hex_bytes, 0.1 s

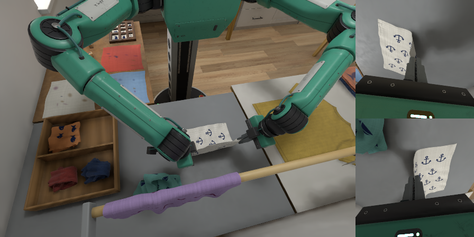R 55 608 218, 26 94 21, -23 -15 96, 2. L 275 609 277, -34 94 8, 24 16 -96, 2. Base. Camera 719, 2 85 52, 100 -3 0

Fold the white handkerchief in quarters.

7FA8907F186D7FB7DFFF77FE7737F1793805821FFF800800800
